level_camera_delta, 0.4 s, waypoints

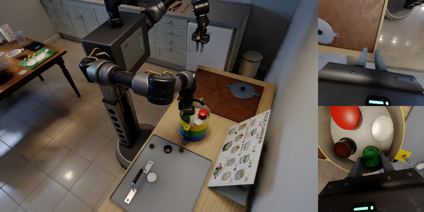R 98 845 661, 0 100 0, 2 0 -100, 50. L 234 721 1150, 0 100 0, -83 0 55, 22. Base. Camera 1013, -5 75 66, 100 7 0

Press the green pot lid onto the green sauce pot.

R500509500500500500490 L500500500 B500500500
